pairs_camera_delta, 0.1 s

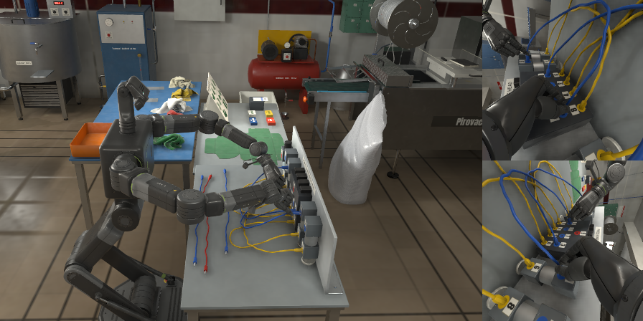R 202 209 1725, 64 66 39, -11 -43 90, 0, tips 18 40 125, 18 54 126, 6 44 67, -10 42 59, -21 40 54. L 192 138 1995, 63 67 40, 2 -53 85, 0, tips 16 -40 126, 17 -55 126, 6 -44 66, -10 -42 59, -21 -41 53. Base. Camera 1181, 3 -88 -48

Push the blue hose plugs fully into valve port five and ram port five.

R: position x=+14 y=+1 z=-2 rotation rx=+0.1 ry=+1.1 rz=-0.8 grip=+1 thumb thumb_x=-2 thumb_y=+10 thumb_z=-3 index index_x=+0 index_y=-9 index_z=-3 middle middle_x=+0 middle_y=-1 middle_z=+2 ring ring_x=+0 ring_y=+0 ring_z=+1 little little_x=+0 little_y=+0 little_z=+1 | L: position x=+14 y=-3 z=+2 rotation rx=-0.1 ry=+0.2 rz=-1.3 grip=+1 thumb thumb_x=-1 thumb_y=-12 thumb_z=-4 index index_x=+1 index_y=+12 index_z=-4 middle middle_x=+0 middle_y=+1 middle_z=+2 ring ring_x=+0 ring_y=+0 ring_z=+1 little little_x=+0 little_y=+1 little_z=+1 | base forward=+0 left=+0 turn_left=+0.0
